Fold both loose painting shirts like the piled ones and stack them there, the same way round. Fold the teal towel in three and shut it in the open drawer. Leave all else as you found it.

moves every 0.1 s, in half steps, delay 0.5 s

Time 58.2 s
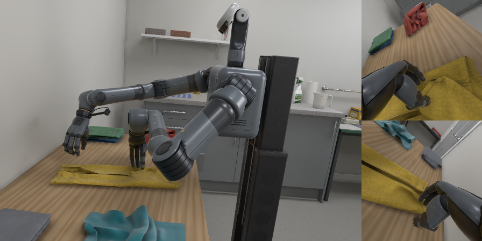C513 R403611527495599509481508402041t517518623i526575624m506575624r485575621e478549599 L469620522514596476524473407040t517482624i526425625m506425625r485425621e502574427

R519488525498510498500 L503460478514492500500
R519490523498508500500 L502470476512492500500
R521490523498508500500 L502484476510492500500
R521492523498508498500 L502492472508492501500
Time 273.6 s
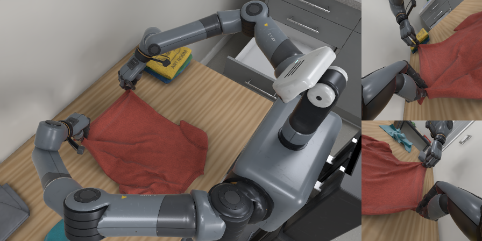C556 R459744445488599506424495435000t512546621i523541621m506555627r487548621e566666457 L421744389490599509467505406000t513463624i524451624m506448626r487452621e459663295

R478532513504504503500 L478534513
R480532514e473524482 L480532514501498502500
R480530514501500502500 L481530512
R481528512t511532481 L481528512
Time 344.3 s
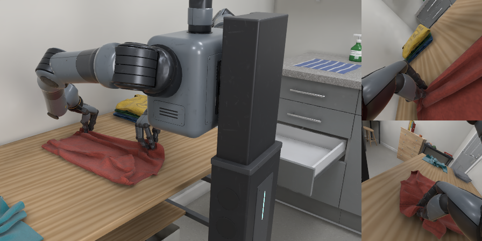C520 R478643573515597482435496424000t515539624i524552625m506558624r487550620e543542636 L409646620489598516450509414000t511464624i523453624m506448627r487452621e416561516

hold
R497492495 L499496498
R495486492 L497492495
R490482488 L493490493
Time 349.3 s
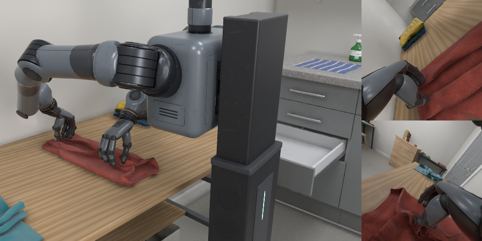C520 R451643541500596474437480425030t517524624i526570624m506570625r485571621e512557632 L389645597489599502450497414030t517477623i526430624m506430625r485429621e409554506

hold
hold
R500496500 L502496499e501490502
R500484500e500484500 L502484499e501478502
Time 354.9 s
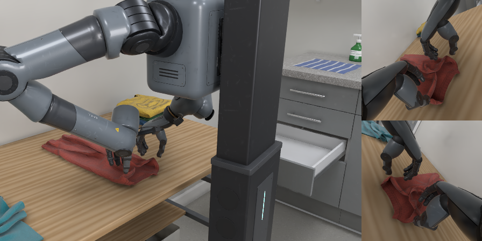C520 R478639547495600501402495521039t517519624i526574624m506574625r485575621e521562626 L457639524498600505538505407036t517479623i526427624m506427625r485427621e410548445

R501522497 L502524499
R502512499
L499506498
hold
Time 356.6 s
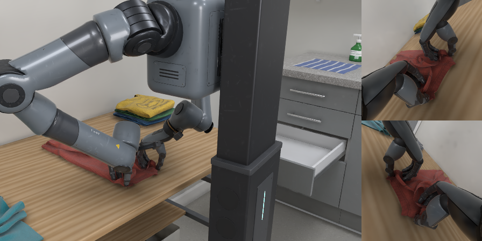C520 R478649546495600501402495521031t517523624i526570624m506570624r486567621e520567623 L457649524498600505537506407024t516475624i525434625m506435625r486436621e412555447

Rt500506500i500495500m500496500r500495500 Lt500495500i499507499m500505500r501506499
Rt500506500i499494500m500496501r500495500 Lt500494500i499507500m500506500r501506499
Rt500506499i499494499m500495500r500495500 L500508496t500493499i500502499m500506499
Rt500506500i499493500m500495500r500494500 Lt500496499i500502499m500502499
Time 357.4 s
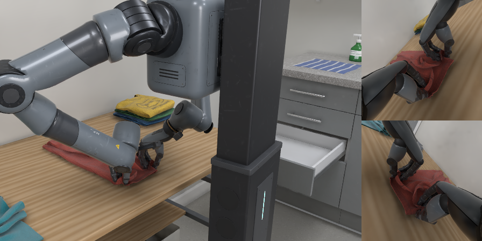C520 R477649546494600501402494521012t517534624i525561625m506563625r487554621e520567623 L457649524497600506537506407005t516467625i524446626m506445626r487451621e412555447

Rt501511497i499490497m500496499r500502500
Rt503527489i498481493m500491497 Li498526486
Rt506539478i498472487m500487494r500501500 Li498527486m500515492
Rt507542474i497470485m500487494
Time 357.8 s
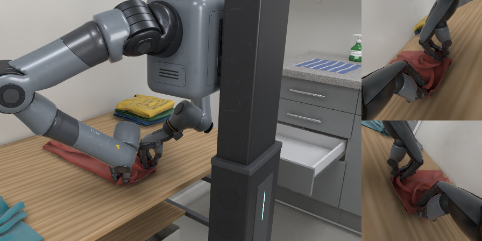C520 R477649546494600501402494521005t517538625i524557626m506562625r487548621e520567623 L457649524497600506537506407000t516463624i524447625m506446625r487452621e412555447

Rt508542475
hold
hold
hold
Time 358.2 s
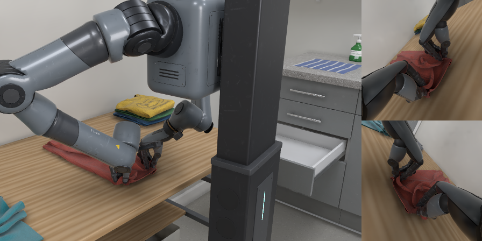C520 R477649546494600501402494521000t516541624i524556626m506560624r487550621e520567623 L457649524497600506537506407000t515462623i524448625m506446625r487452621e412555447

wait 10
R502492503501500497500e495492503 L498494497497498499500
R500480504500500496500e494484509 L496482498496498498500
R498470504500500496500e495480510 L496472500496500498500t508460477m500514493
R495462503 L495464503
R492460505501500497500 L493460507497500499500e489470502
R489458509500500496500 L490458511496500500500
R487456513 L486456511
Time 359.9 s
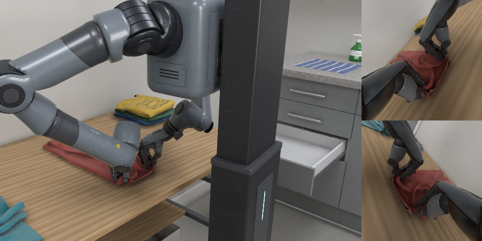C520 R478648546495600501402495521000t515543624i524556626m506559624r487549621e520567623 L457649524498600505538506408000t515462623i524448625m506446625r487452621e412555447

R483456514 L483456514497500499500
R477456517501500497500e495462518 L480456517
R473452522e495454518 L476454522
R469454527e503454519 L469454527
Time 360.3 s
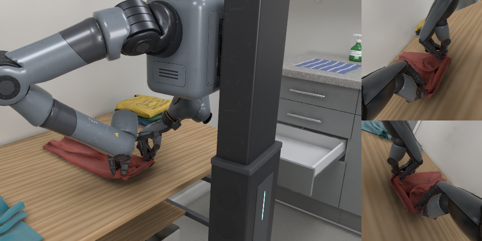C520 R477641547497600501402497521000t515543624i524556626m506559624r487549621e519562625 L456641524499600503538503408000t515461623i524448625m506446625r487452621e410549446

R468458528e504456517 L468458528497502499500
R480474517 L479474518
L493490507500500500500m500515492
R500500500500500500500
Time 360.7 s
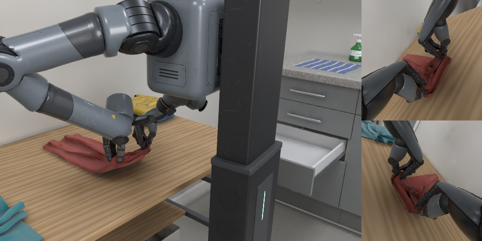C520 R473631550499600501402499521000t515543624i524556626m506559624r487549621e519555629 L452632527499600501538501408000t515461623i524448625m506446625r487452621e408542445

hold
hold
hold
hold
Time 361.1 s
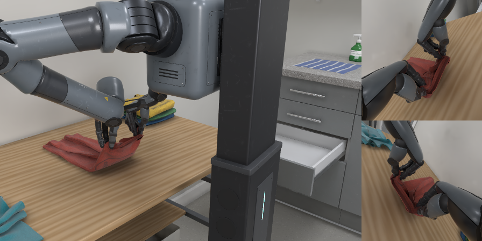C520 R467623555500600501402500521000t515543624i524556626m506559624r487549621e520547632 L447624532500600500537500407000t514461623i524448625m506446625r487452621e407534446

R501502502
hold
hold
hold
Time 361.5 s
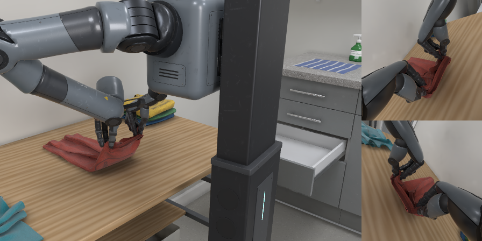C520 R467623555500600501402500520000t515543624i524556626m506559624r487549621e520547632 L446623532500600500538500407000t514461623i524448625m506446625r487452621e407534446

R491492508 L490492506e495482510
R482484509e528512503 L483486514e488472519
R480482513499500498500e580560492 L480482517e491468520
R483484518e603584479 L481482519e494472513
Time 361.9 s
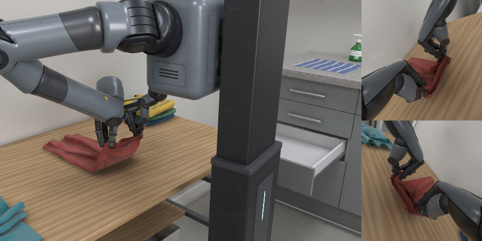C520 R467623555500600500402500520000t515543624i524556626m506559624r487549621e520547632 L446623532500600500538500407000t514461623i524448625m506446625r487452621e407534446

R478482528e577558479 L475480523e496472512
R461474539e531510497 L459474533e497468514
R445472547e498476511 L445472544e495464518
R438476551e484466515 L438476551e494468525
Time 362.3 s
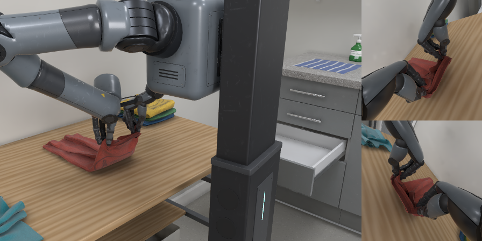C520 R464621557500600500402500520000t515543624i524556626m506559624r487549621e522547632 L444621534500600500538500407000t514461623i524448625m506446625r487452621e406531448

R436480555 L437482554e495472529
R436484555 L438488556e494478535
R437490557 L438492556
R435498558 L436498555
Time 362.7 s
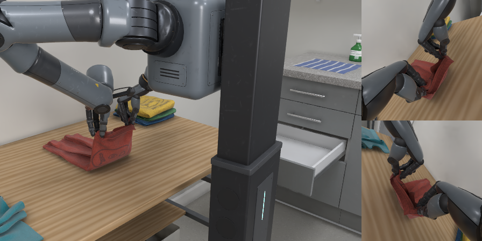C520 R457616564500600500402500521000t515543624i524556626m506560624r487549621e537558630 L437616541500600500538500407000t514461623i524448625m506446625r487452621e405524451

R434506556 L436506555
R435510554500500500500 L436512555
R437516554e468494499 L439518553498500501500e496500553
R442520551499500498500 L443522548e498500556
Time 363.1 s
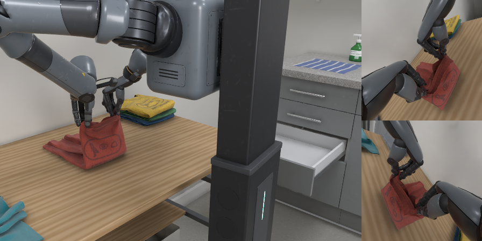C520 R443612575500600500402500521000t515543624i524556626m506560624r487549621e533551633 L423613552500600500538500407000t514461623i524448625m506446625r487452621e403518457

R446524546 L446524546497500499500e499504555
R450528544501500497500 L450528544496500498500
R455532541500500496500 L455532538496500500500
R459534536498500494500 L459534533496500500500
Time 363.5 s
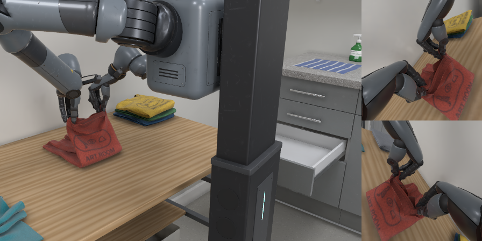C520 R428614587501600500402501521000t515543624i524556626m506560624r487549621e528549633 L408614564500600500538500407000t514461623i524448625m506446625r487453621e402517466

R464536530498500494500 L464536530494500499500
R469536527498500494500 L469536527493500497500
R477528519500500496500 L478530521494500499500
R489514509
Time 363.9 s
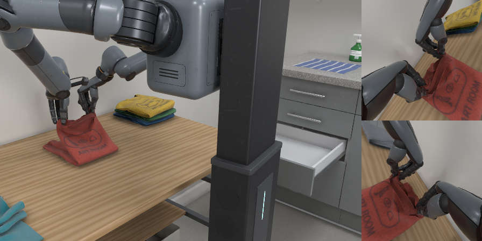C520 R416620597503600500402503520000t515543624i524556626m506560624r487549621e520549631 L397620574501600497537497407000t514461623i524448625m506446625r487453621e402518479

L498502501
hold
R502498499
hold
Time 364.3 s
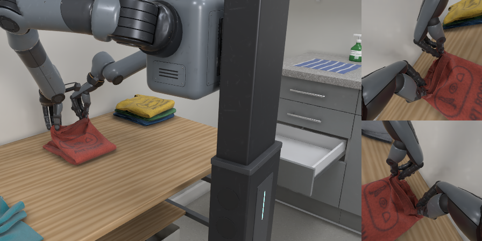C520 R409627603508600498402508520000t515543624i524556626m506560624r487549621e512551628 L390627579503600493537492408000t514461623i524448625m506446625r487453621e403520491

L500502500
R497510502500500496500 L497510502496500498500
R493520504498500494500 L493520504493500497500
R490526506498500489500 L491528508491500496500e515506542
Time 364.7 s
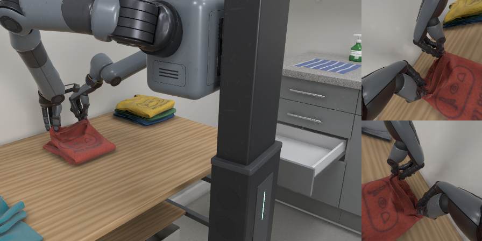C520 R408629604508600498402509520000t515543624i524556626m506560624r487549621e510551627 L389629581503600492537492408000t514461623i524448625m506446625r487453621e404521494

R491532508497500488500 L489534509488500496500e521510551
R490536506497500488500e469502484 L491536508488500496500e524510553
R492536503498500489500 L493536504489500498500e522516545
R494530502499500491500 L495530503490500499500e515524528
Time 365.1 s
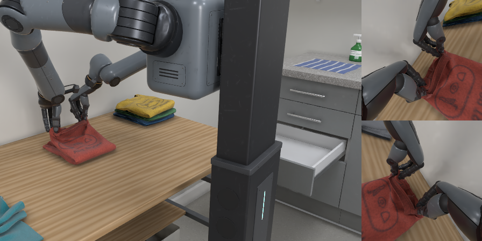C520 R407630605510599498403511520000t515543624i524556626m506560624r487549621e510552627 L388630581504599490537490408000t514461623i524448625m506446625r487453621e404521495

R498526501499500491500 L497528499492500498500e510528515
R498514501 L499516498e505518511
R499504498
L500502500
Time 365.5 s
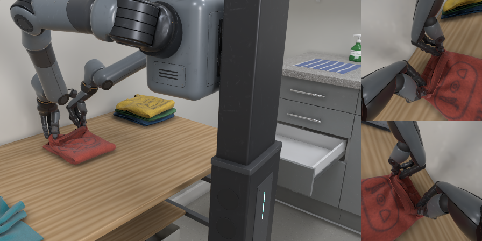C520 R406637606518598496404518520000t515543624i524556626m506560624r487549621e504553624 L386637582507598483537482409000t514461623i524448625m506446625r487453621e409523506

hold
R501500502t508540476 Lt508461478
R499500503501500502500t506528485i498480491m500494497r500505501 Lt506472486i499517492m500507495r499494501
R498500504500500504500t503500497i500503499m500506500r498518501 L498500501504500502500t503498498i501492501m500491499r499486501e495504492
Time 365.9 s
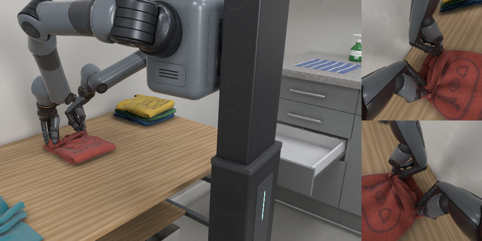C520 R405642606524597495405524520000t515543624i524556626m506560624r487549621e499554621 L386642582509597478536476410000t514461623i524448625m506446625r487453621e411527510

R498500504502500506500t502477500i502518499m500516500r498521500 L497500502507500503500t502520501i502479500m500480500r498477501e490508480
R498500501502500506500t502472500i502520499m500517500r498522500 L498500501508500502500t502525501i502476499m500484499r498477500e489510479
R497500499502500506500t501474501i502519499r499512499 L497498502507500500500t501524501i502479498m500485500
R495498503503500508500t500489500i501508499m500504500r499506499 L497498502506500501500t500510500i501492499m500493500e489516476
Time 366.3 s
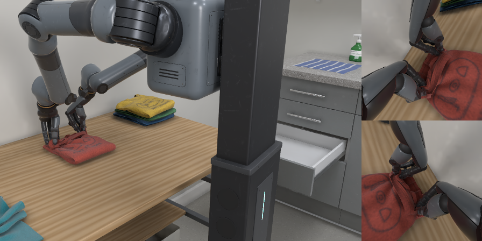C520 R405642606523597495405524520000t514543623i524555626m506560624r487549621e499554621 L386642583508597478537477410000t514461623i524448625m506446625r487452621e411527510

R496500505503500508500t500498500 L498500504507500503500t500502500i500499500
R495498503500500507500i500499500 L493498504507500503500
R495498503500500507500 L493496504507500503500t500498500
R496498505502500506500 L493498504507500503500t500499500
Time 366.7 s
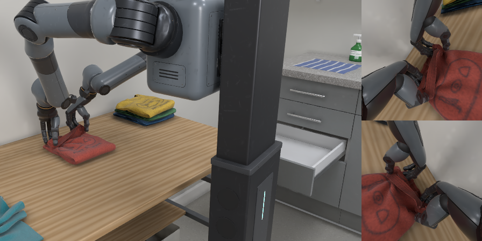C520 R405642607520598496404520520029t517526623i526570625m506574624r485571622e501555621 L385643583507598482537481409029t516475624i526430625m506429625r485430622e409529507

R496498505503500508500 L493498504508500502500
R494498506503500508500 L494498506508500502500
R494500509501500509500 L493498507509500504500
R491498508502500511500 L491498508512500504500
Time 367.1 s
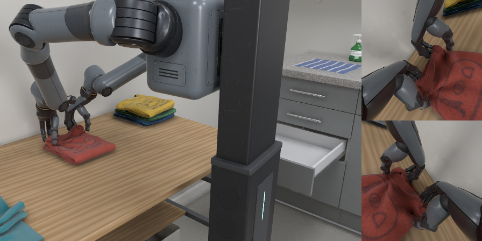C520 R403642607514599497403514521045t517516623i526577625m506578624r485577621e502556622 L384642584505599487537486408045t517484624i526423625m506423625r485423621e408532503

R491498508503500512500 L490498506512500504500
R493498507503500512500 L490496506509500504500
R493496507502500511500 L490496506509498504500
R494494506503500508500 L492494505509498504500
